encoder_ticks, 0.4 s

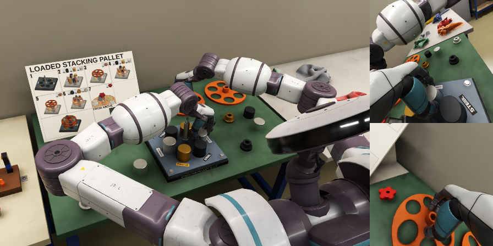R joints 122 27 -87 72 -115 58 -144, 986 -54 37, 1 0 -100, 96 26 1, 46, tips 21 25 153, 33 91 154, 9 91 154. L joints 122 43 -84 115 81 -58 13, 682 -5 72, 0 0 -100, -49 87 0, 40, tips 22 -29 153, 35 -89 154, 9 -90 154. Torso joints 280. Base. Camera -185 485 921, 70 -34 -63, -37 -92 8
3438,2352,1061,2868,744,2713,408,46,21,25,153,33,91,154,9,91,154,3433,2540,1095,3358,2966,1390,2194,40,22,-29,153,35,-89,154,9,-90,154,280,0,0,2048

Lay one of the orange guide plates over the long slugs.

3438,2352,1061,2867,744,2713,408,21,22,40,153,33,78,154,9,79,154,3434,2540,1095,3357,2967,1389,2194,42,22,-28,153,35,-90,154,9,-91,154,280,0,0,2048
